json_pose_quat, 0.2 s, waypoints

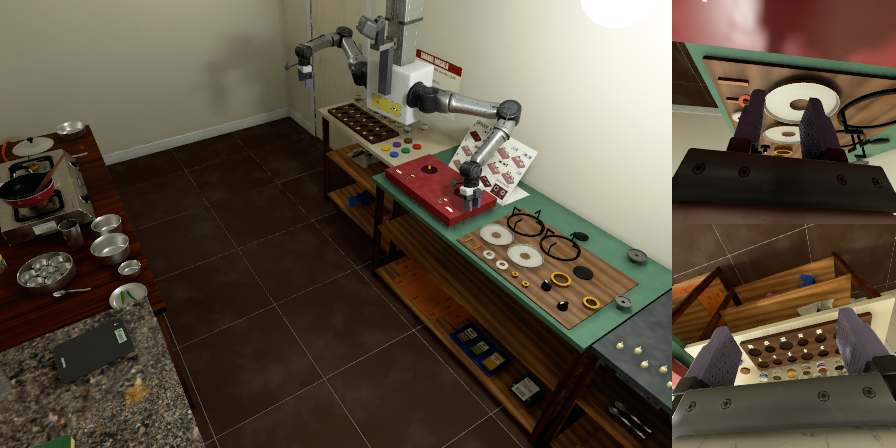R 199 -530 1138, 0 0 -100, -29 -96 0, 94. L 192 660 900, 4 29 -96, -97 23 3, 36. Base. Camera 1768 1506 2165, -51 -58 -63, -75 67 -1
{"right": {"position": [0.199, -0.530, 1.138], "rotation": [0.001, -0.989, 0.147, -0.001], "gripper": 0.094}, "left": {"position": [0.192, 0.660, 0.900], "rotation": [0.107, -0.610, 0.778, 0.102], "gripper": 0.036}, "base": [0.000, 0.000, 0.000]}

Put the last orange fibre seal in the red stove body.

{"left": {"position": [0.237, 0.711, 0.892], "rotation": [0.156, -0.622, 0.754, 0.142]}}
